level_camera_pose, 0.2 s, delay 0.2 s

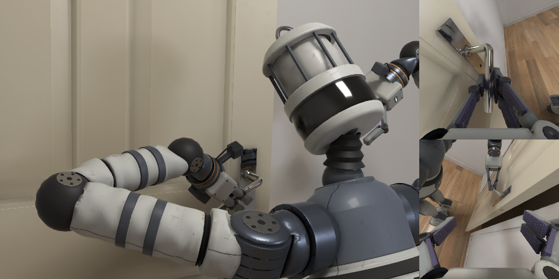R 293 204 1497, -71 66 -25, -63 -44 64, 120. L 67 350 1401, 46 51 73, 62 41 -67, 15. Camera 1335, 0 16 99, 100 -3 0
R573551624429566475437456564120 L517587600546551573562541433015

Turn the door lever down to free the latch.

R574551624429566475437456564120 L523583582538570561544544422000
